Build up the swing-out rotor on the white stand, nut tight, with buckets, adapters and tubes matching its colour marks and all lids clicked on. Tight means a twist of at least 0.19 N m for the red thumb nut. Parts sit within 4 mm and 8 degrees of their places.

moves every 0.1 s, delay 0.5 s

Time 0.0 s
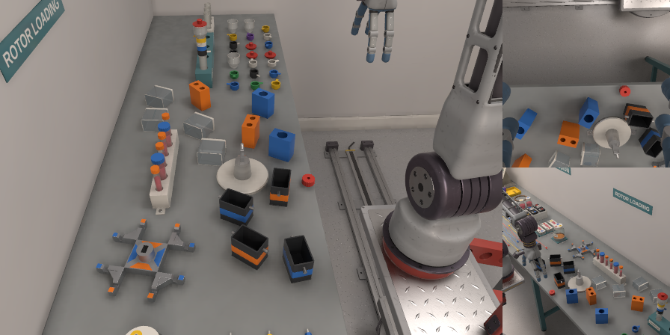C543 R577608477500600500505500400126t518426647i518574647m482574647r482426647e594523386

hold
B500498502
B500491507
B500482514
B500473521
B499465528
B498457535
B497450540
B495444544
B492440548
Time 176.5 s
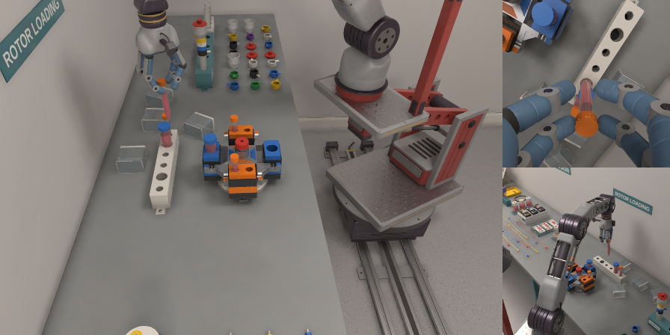C543 R452624457500600501418500443016t518484646i518516646m482517647r482483647e535548503

R549513509500494499500r500506499
R543519508500494500500
R532527505500496500500
R522530504500497499500
R512529502
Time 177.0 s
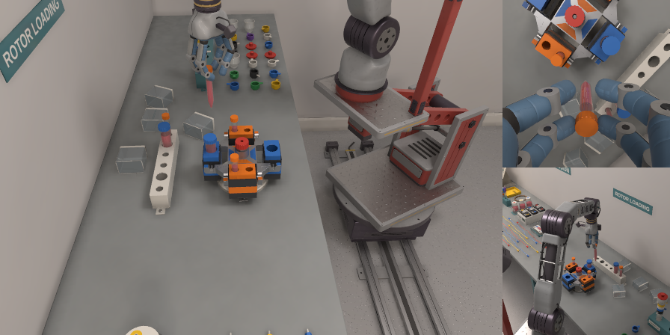C543 R482620463499600500426499433016t518484646i518516646m482517646r482483646e559531513

R505523501m500494498
R500514500r500506498
hold
R500500500
hold
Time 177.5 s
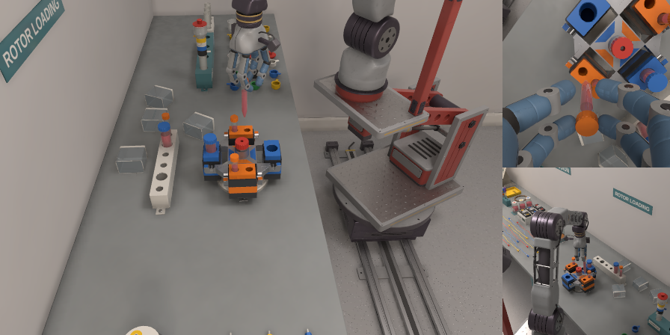C543 R502631466499600500432500427016t518484646i518516646m482517647r482484647e571527518

R500501500m500493498
R499507501r500506497
R498514501499501500500
R499521501
R500525501
R500526500
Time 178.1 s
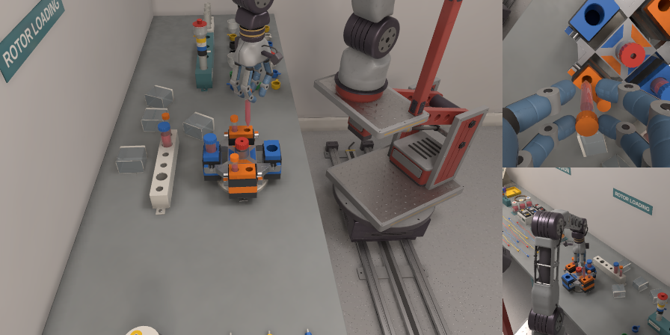C543 R504638466500600500432500426016t518484646i518516646m482517647r482484647e569527517

R500525500m500493497
R500523500r500507498
R500520500
R500515500
R500510500
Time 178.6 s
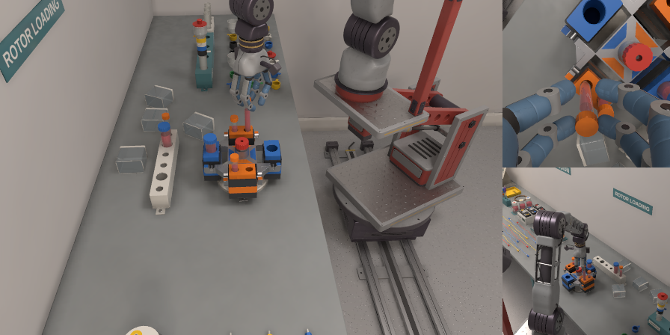C543 R503646467500600499432499427016t518484646i518516646m482516647r482484646e566529514

R500505500
Rm500493498
Rr500508498
hold
Rt500498500i500503500m500496498r500505498
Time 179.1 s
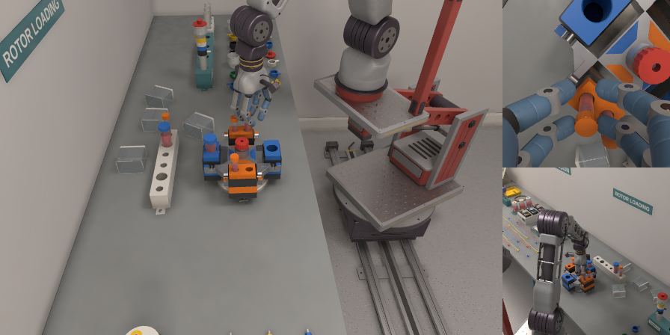C543 R503658467500600499432499427016t518484646i518516646m482516646r482483647e560532510

Rt500494500i500506500m500500499r500501498
Ri500506500m500502499r500499498
Rm500502499r500498499
Rm500503499r500498499
Rm500503500r500496501
R500498500t500498500i500502500m500505501r500495501
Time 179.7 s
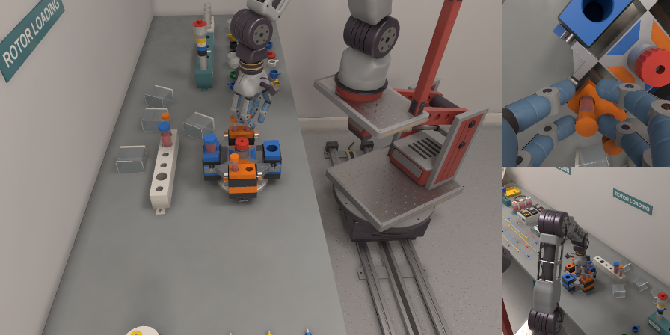C543 R503659467500600499432499427019t518482646i518518646m482517646r482483647e560532510

R499491500t500497500i500503500m500505501r500494501
R496482500500501500500i500502500m500504501r500496501
R482478501500504500500
R467478502500508500500
R455484503500510500500
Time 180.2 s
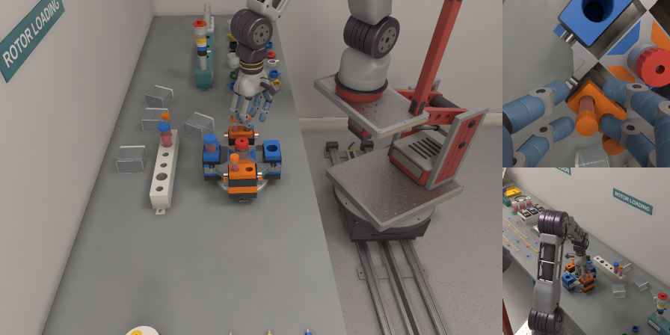C543 R503659467500600499432499427029t518478646i518523647m482521645r482480646e560532510

R450491504501512500500
R446496504501513500500
R445498504500513500500
R445501504500513500500
R446502503500512501500
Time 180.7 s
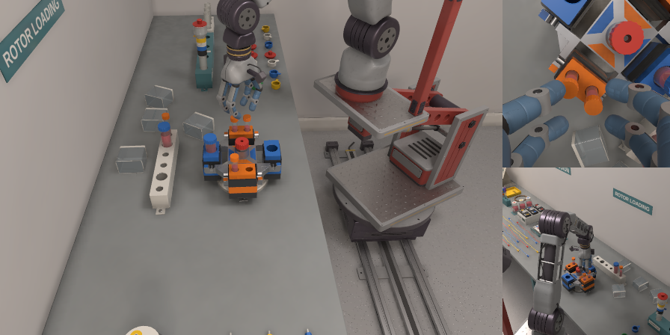C543 R493649467500600499426499433034t518475646i518525647m482525646r482475647e560532512

R449504503500512501500
R453506503501511501500
R458511503501510500500
R465515502500508500500
R479519501500505501500
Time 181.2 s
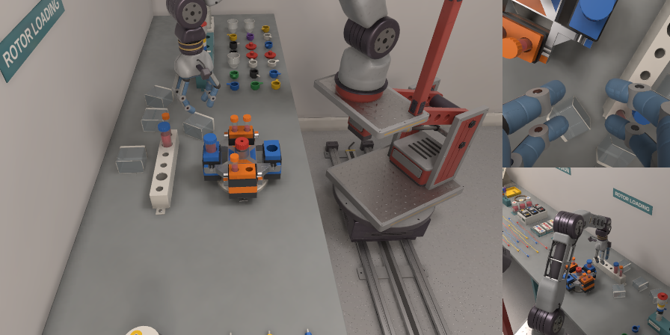C543 R464648470501600500412500452034t518475646i518525647m482525646r482475647e542541509

R492518500
R498512500
hold
hold
hold
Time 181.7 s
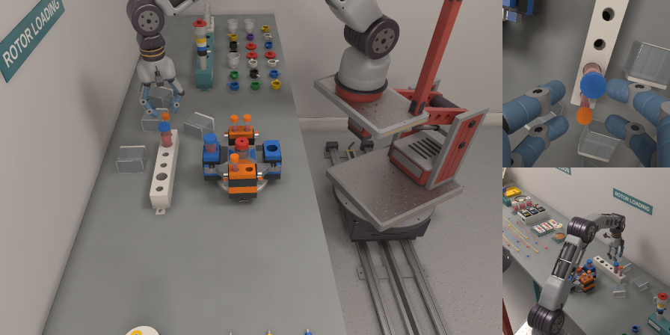C543 R442654471501600500405501469034t518475646i518525647m482525646r482475647e524556506

R500505500
R500512500499500499500t500501500i500498500m500499500r500502500
R500518500t500504500i500496500m500496500r500504500
R500519500t500503500i500495499m500495499r500505499
R500517500t500500501i500499500m500499500r500501500
R500513500t500499500i500499500m500500501r500501500
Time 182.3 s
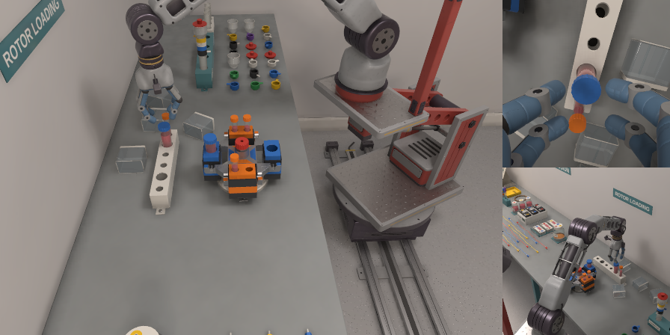C543 R441658471500600501405500469034t518475646i518525647m482525646r482475647e522559506

R500508500t500505498i500493498m500493498r500507498
R500503500t500502500i500499500m500499500r500501500
Rt500503500i500496499m500496499r500504499
Rt500506498i500491497m500491497r500509497
Rt500501500i500499501m500499501r500501501
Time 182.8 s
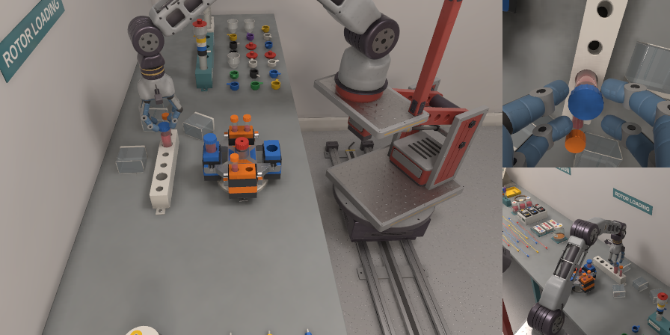C543 R441666471501600500405501469027t518478647i518521646m482521646r482479646e519562505

Rt500503501i500502502m500499502r500498502
Ri500505502m500504502r500496502
Rt500503501
Rt500503499i500493498m500493498r500507498
Rt500507497i500484495m500485495r500515495
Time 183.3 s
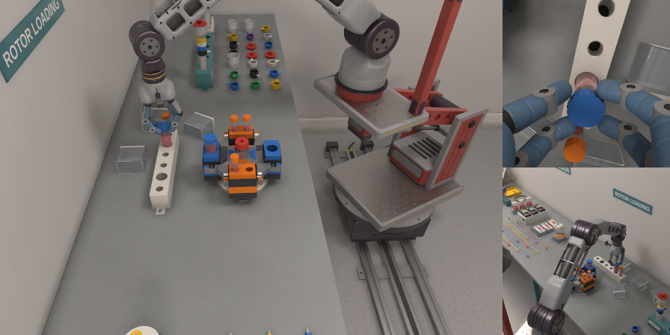C543 R441668471501600500405501469017t518482646i518515645m482516645r482485645e519563505

Rt500511495i500479492m500480492r500520492
Ri500484493
hold
Rt500505498i500492497m500491497r500510497
hold
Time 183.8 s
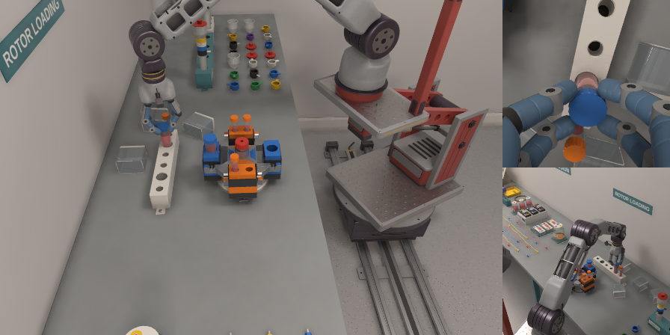C543 R441668471501600500405501469015t518486647i518517646m482516646r482483646e519563505

Rr500510496
R500498500m500491496
R500489500
R500477500t499504498i500492497m500492496r500509496
R501464500m500492497
R503456499
R512453496500497500500t500507497i500490495m500489495r500512495
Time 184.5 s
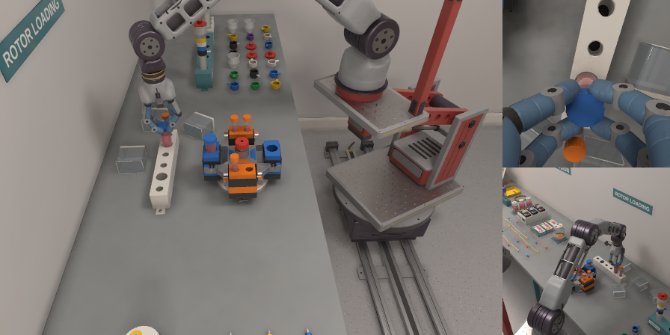C543 R441668471501600500405501469007t519488645i518511645m482511646r482488646e519563505

R523457493500493500500t500508496i500488494m500487494r500514494
R536465490500489500500t500509496i500486494m500485493r500515493
R545474487500487500500
R552482485500485500500
R555487484500484499500t499506498i500489496m500489495r500513495
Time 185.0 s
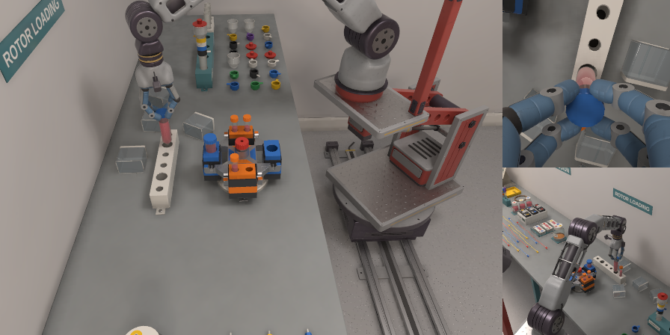C543 R441654471500600500405500469008t519487645i518511645m482511646r482488645e523557506

R558491484500484499500t499505498i500491496m500491496r500511496
R559494483500483500500t499506497i500489495m500489495r500513495
R558495483500483500500t499508496i500487494m500487494r500515493
R557496484500483499500m500486493
R555497485500484499500i500487494
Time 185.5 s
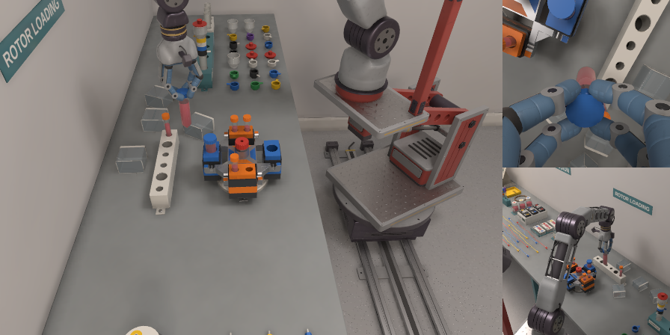C543 R461637465500600500413500451006t519488645i518510645m482510645r482488645e541542508

R552499485500485500500m500486494
R548502486500486500500
R542506488500488499500
R528513492500492499500
R514516496500496499500t499506498i500489496m500489495r500512495
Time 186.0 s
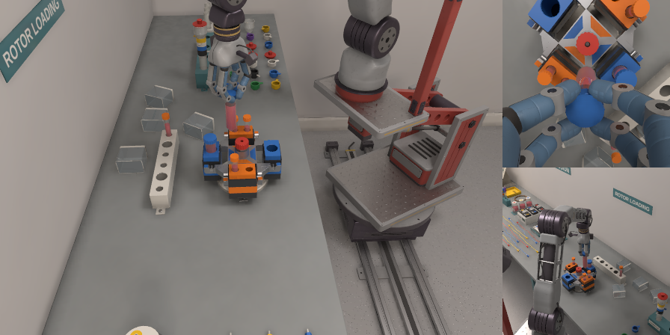C543 R493633456500600500433500426006t519488645i518510645m482510645r482488645e562531510

R504512499t499505498i500491496m500491496r500511496
R501504500i500492497r500510497
Rr500510496
hold
R499501500
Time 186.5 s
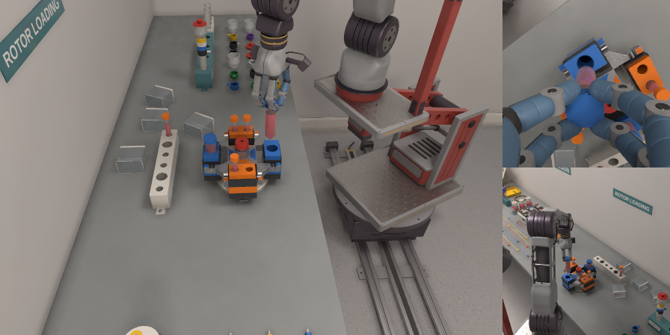C543 R516636449499600500452500412006t519488645i518510645m482510645r482488645e573528512

R498507499502500500500
R498514499503500501500
R499520499
R500524500
R499526500
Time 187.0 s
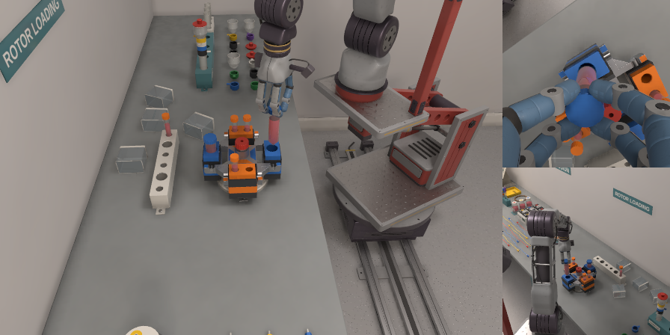C543 R518639449500600500453500412007t519488645i518510645m482511645r482488646e572528511

R500526500
R500524500
R500521500
R500516500
R500510500
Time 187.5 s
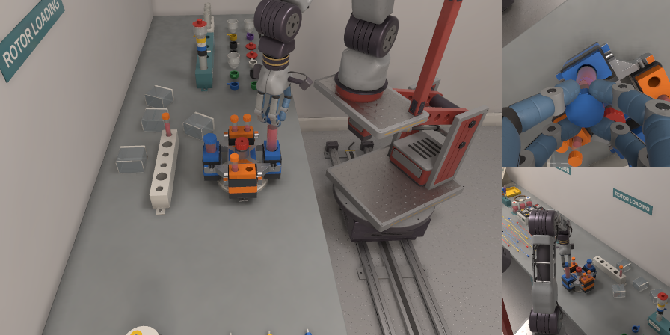C543 R517647449500600503453502412007t519488645i518510645m482511645r482488646e569530506

R500504500
R500501500
hold
hold
Rt500505498m500491497
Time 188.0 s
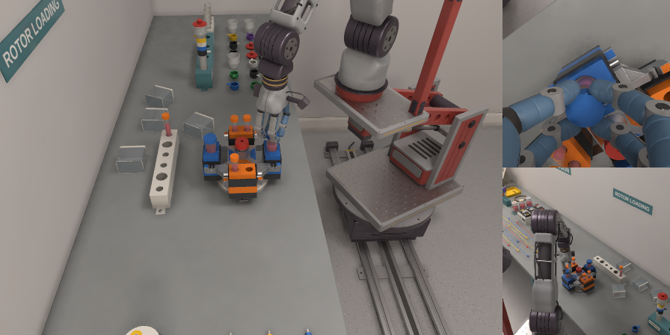C543 R517659449500600503453502412007t519488645i518511645m482511645r482488646e564533501

Rt500502499i500496498m500496498r500506497
Rt499496501i500504501m500504500r500498500
Rt499492501i500510501m500509501r500492501
Rt499492501i500510501m500510501r500492501
Rt500493501i500509501m500509501r500492501
R500499500t500497501i500503501m500503501r500496501
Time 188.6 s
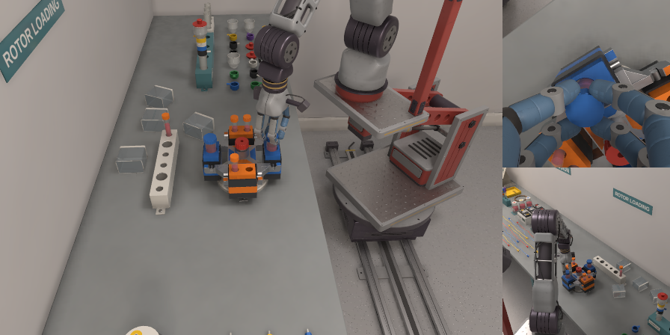C543 R517660449499600503453502412007t519488645i518511645m482511645r482488646e564534500

R499491501t500496500i500504500m500504500r500496500
R495482502500501500500t500497500i500503500r500497500
R480479507500506500500
R464483514500511500500
R454488518500514500500
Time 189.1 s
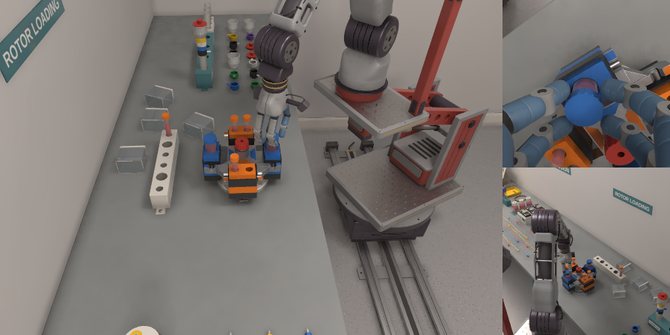C543 R517660449499600503453502412027t518478646i518522646m482522646r482479647e564534500

R450492520500515500500
R447496521499515500500
R447497521499515501500
R446498521500516501500
R446498521500516501500
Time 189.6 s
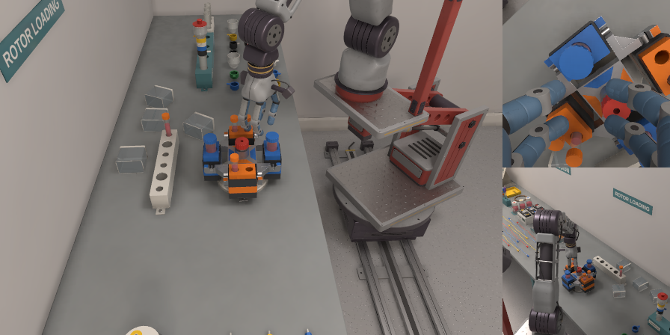C543 R506652453500600502443502418033t518475647i518525646m482525646r482475647e563533504

R447498521499516500500
R448499520499515501500
R450501519500514501500
R454502518500514500500
R458506517500513500500
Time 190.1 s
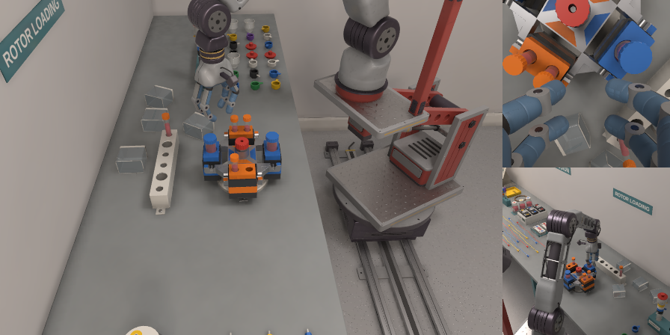C543 R477649465500600501422501438034t518475647i518525646m482525646r482475647e549538507

R463510514500511501500
R476515509500507501500
R490518504
R497512501
hold
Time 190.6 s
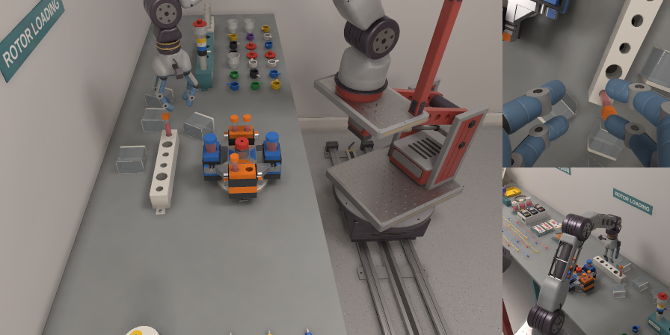C543 R450650475501600500408501461034t518475647i518525646m482525646r482475647e532548509

hold
hold
R501506499
R501513499t500502500i500499500m500499500r500502500
R500518500t500505500i500495500m500496500r500505500
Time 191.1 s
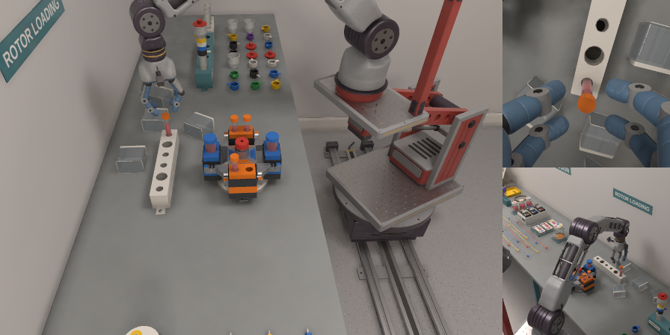C543 R442657479500600500405500469034t518475647i518525646m482525646r482475647e523556510

R499519500500501500500t500509497i500487496m500487496r500514496
R500518500t500501500i500499500m500499500r500501500
R500514500t500500501i500501501m500500501r500499501
R501508500t500506499i500491498m500491498r500509498
Rt500509497i500487496m500487496r500514495
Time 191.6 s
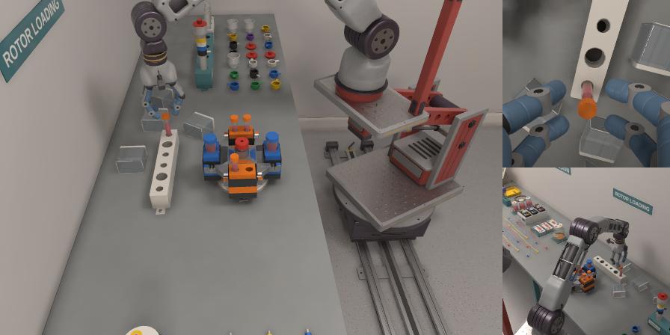C543 R442660478500600500405500469032t518476647i518524646m482524646r482476647e523557509

R500500500t500498501i500502501m500503501r500497501
Rt500497502i500505503m500503501r500498501
Rt500499501i500502502m500498500r500503500
Rt500510496i500486495m500485495r500515494
Rt500518492i500474487m500474488r500526487
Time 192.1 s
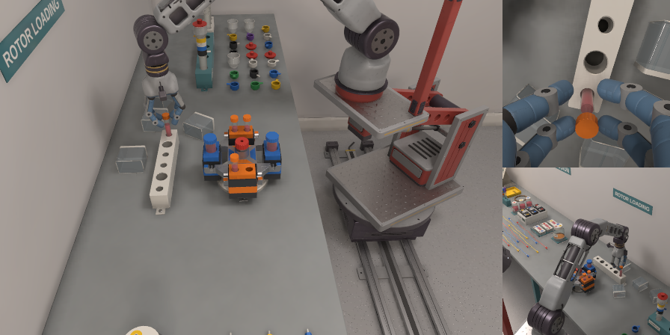C543 R442667478500600500405500470014t518484645i518514645m482517645r482484646e520559508

Rt500516493i500477488m500473487r500527487
Rt500492504i500512505m500500501r500499501
Rt500491504i500513506r500498502
Ri500512504
Rt500497501m500498501
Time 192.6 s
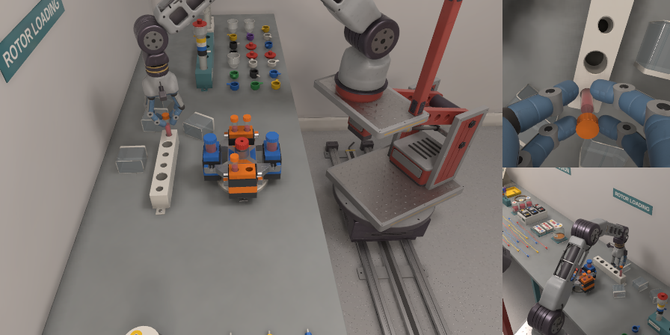C543 R442667478500600500405500470002t518490644i518507643m482516646r482485646e520559508

R500499500i500502500
R500490500m500498500
R500479500r500502499
R500465500m500498499
R500457500m500498499
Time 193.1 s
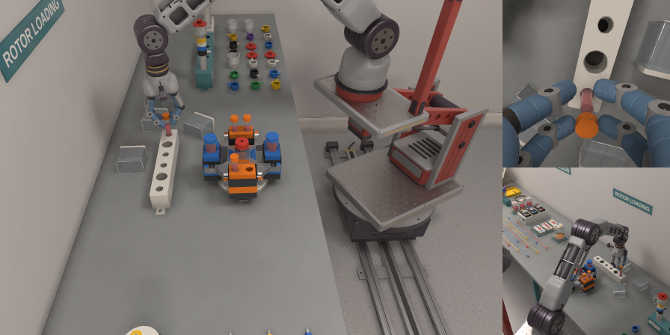C543 R442667478500600500405500470015t518484647i518515646m482517647r482483647e520559508

R500452500r500503499
R501453499500499500500m500497499
R506454495500497500500
R513456490500494499500
R524464481500489499500m500497498r500504499
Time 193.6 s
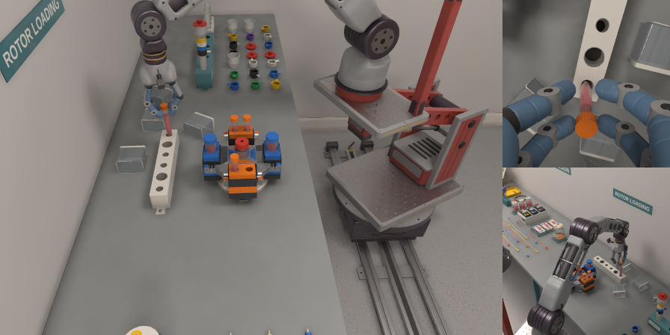C543 R442656478500600500405500470016t518484647i518516646m482517647r482483647e523556509

R533473473500484500500
R540482468500481500500
R544490466500480500500r500504498
R546496464500479500500
R547498464500478500500
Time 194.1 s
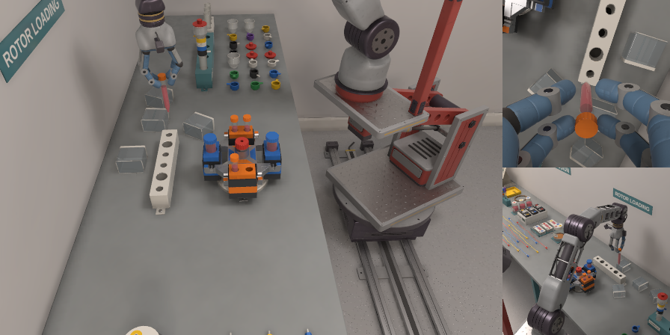C543 R446631475500600500407500464016t518484647i518516646m482517647r482483647e530549511

R546499464500478499500m500496499r500504499
R546500463500478499500
R545502464500479499500
R544503466499480500500
R541507468499481500500m500495499
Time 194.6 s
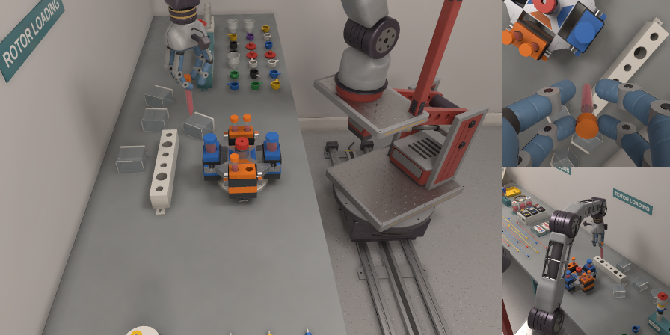C543 R469624457500600500426500432016t518484647i518516646m482517646r482483646e546540507

R538510470500483499500
R531517475500485499500r500505499
R525522481500488500500
R514524488499493500500
R506522495m500495499
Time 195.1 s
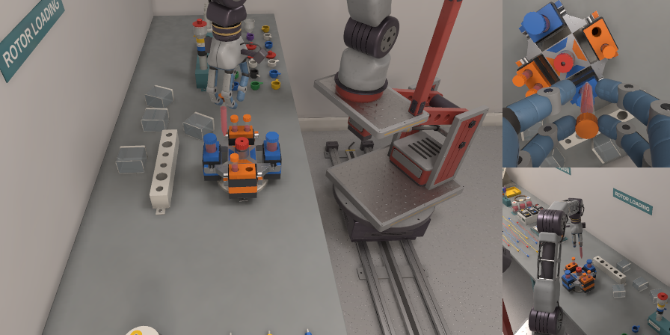C543 R493625438500600500458500409016t518484647i518516646m482517646r482483647e558536502

R501514499
hold
R499499500500500500500
hold
R500500501m500494498
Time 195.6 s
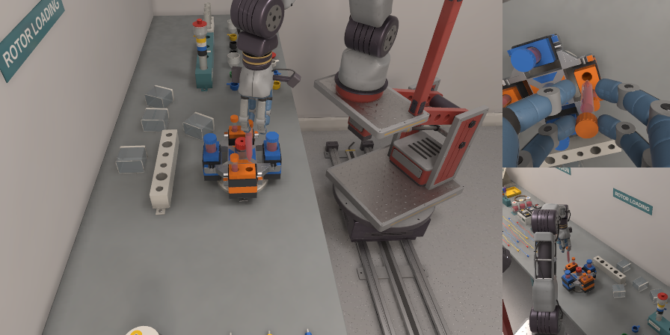C543 R506636427500600500479500402016t518484647i518516646m482517647r482484647e562536496

Rr500506498
R500500500
hold
hold
R500507500501500499500
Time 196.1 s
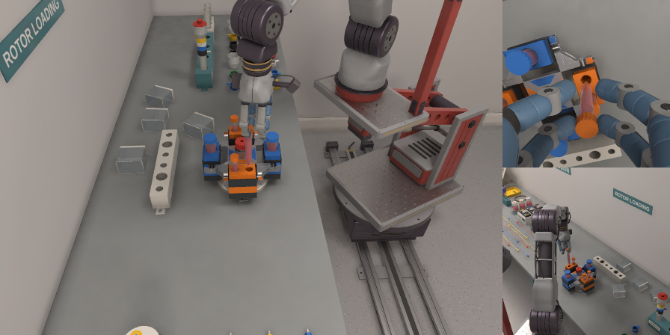C543 R506638427500600500479500402016t518484647i518516646m482517647r482483647e562537495

R500515499501500498500
R500522499m500494497
R500524500
R499526500r500506497
R499526500m500494498
R500524500
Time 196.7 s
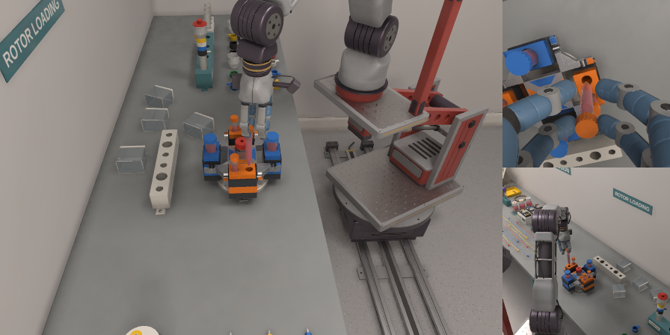C543 R506639427501600501479501402016t518484647i518516646m482516647r482484647e561537494

R500520501r500506498
R500516501
R500510500
hold
R500501500
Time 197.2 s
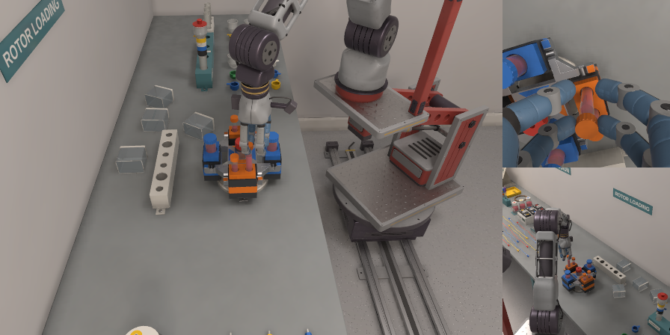C543 R506652427502600501479502402016t518484647i518516646m482516646r482484646e557541490

R500500500r500507499
hold
Rt500498500i500502500m500496499r500504499
Rt500494500i500506500m500500499r500500498
Ri500506500m500502499r500498498
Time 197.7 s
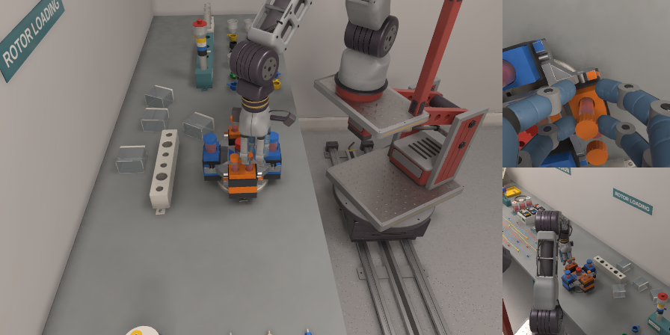C543 R506659427502600501479501402016t518484647i518516646m482516646r482484646e555543488

Rm500502499r500497499
Rm500503500r500497500
Rm500504501r500496501
R500498500t500499500i500501500m500504501r500496501
R499490501t500495500i500505500m500507501r500493501
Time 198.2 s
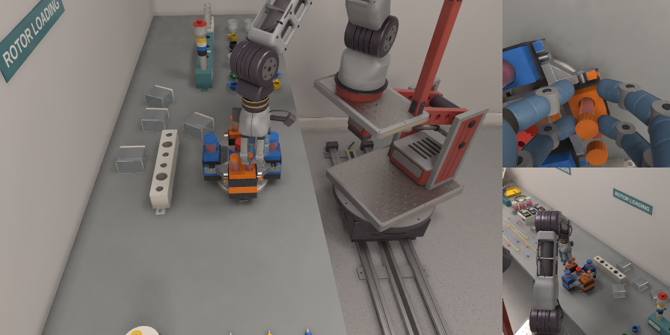C543 R506659427502600501479501402021t518481647i518518646m482517646r482483647e555543488

R496480503501502500500t500492500i500508500m500509500r500491500
R483477514504508500500t500490500i500510500m500511500r500489500
R469481525508515501500t500489500i500511500m500511500r500489500
R460488532510519502500t500489500i500511500m500511500r500489500
R458493535511521502500t500489500i500512500m500512500r500488500
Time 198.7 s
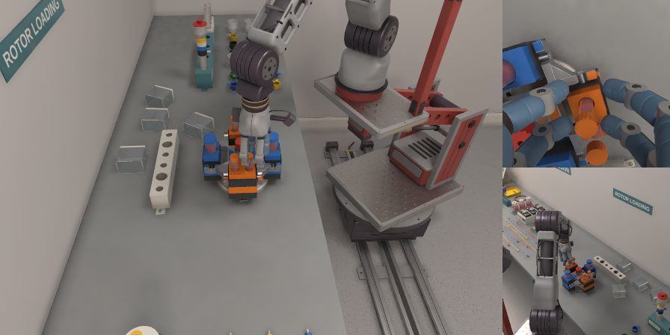C543 R506659427502600501479501402029t518478647i518522646m482522646r482479646e555543488

R455497537512521503500t500489500i500512500m500512500r500488500
R454499538512521505500t500489500i500512500m500512500r500488500
R454500538512522506500t500492500i500510500m500509500r500491500
R454500538512522507500t500495500i500506500r500494500
R453501538512521507500
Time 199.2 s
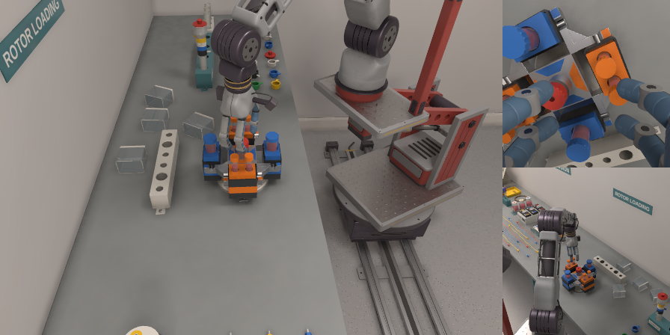C543 R495650437501599510461510409057t518463647i518536647m482536647r482464646e552543491

R453501538512521508500
R453502538513520509500m500501500
R454501538513519510500
R455502537512519511500
R457505536511518512500
